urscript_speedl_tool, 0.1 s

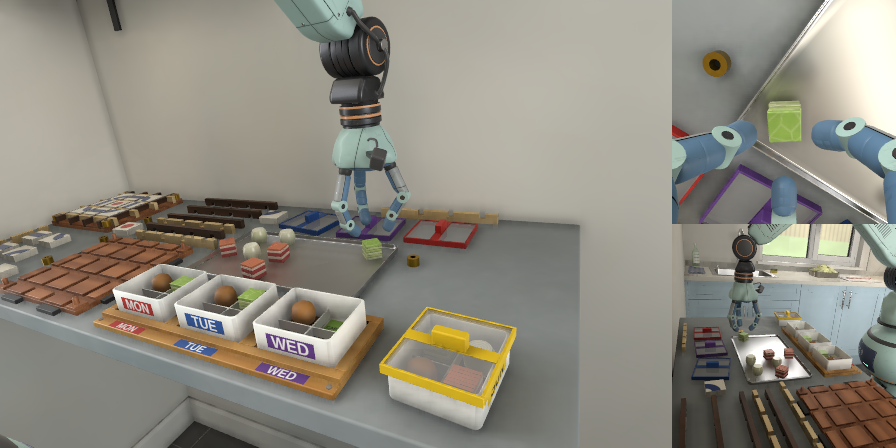R 28 226 621, 0 100 0, -93 0 36, 41, tips 0 -29 147, 25 15 147, -24 14 147. Base. Camera 1146, -4 34 94, 99 11 0

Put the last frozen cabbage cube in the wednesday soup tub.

speedl(in_tool([-0.003, -0.010, -0.005, -0.01, -0.02, 1.23]), a=5)
rq_move(181)
set_thumb([0.000, 0.000, 0.000])
set_index([0.000, 0.000, 0.000])
set_middle([0.000, 0.000, 0.000])
set_base([0.000, 0.000, 0.00])
